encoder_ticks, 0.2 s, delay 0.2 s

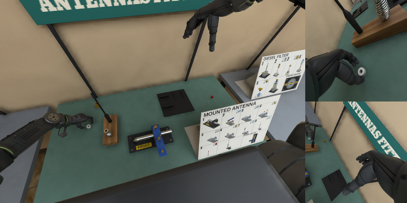R joints 141 71 -110 120 -77 72 -154, 440 -241 519, 0 1 -100, 91 42 0, 81, tips 13 -10 103, 18 89 104, 3 90 105, -11 90 102, -24 88 86. L joints 43 50 -73 64 113 -40 -74, 511 305 26, 0 0 -100, -50 87 0, 38, tips 13 -14 104, 20 -65 105, 5 -65 105, -8 -34 56, -18 -33 50. Torso joints 910. Base. Head -14 55. Camera 124 -17 709, 56 -14 -82, -24 -97 0
3650,2852,792,3412,1170,2869,291,81,13,-10,103,18,89,104,3,90,105,-11,90,102,-24,88,86,2540,2621,1221,2778,3337,1589,1207,38,13,-14,104,20,-65,105,5,-65,105,-8,-34,56,-18,-33,50,910,0,0,2048,1890,2673

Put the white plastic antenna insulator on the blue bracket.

3651,2852,792,3412,1170,2869,291,81,13,-10,103,18,89,104,3,90,105,-11,90,102,-24,88,86,2526,2598,1232,2740,3346,1589,1176,38,13,-14,104,20,-65,105,5,-65,105,-8,-34,56,-18,-33,50,910,0,0,2048,1890,2673
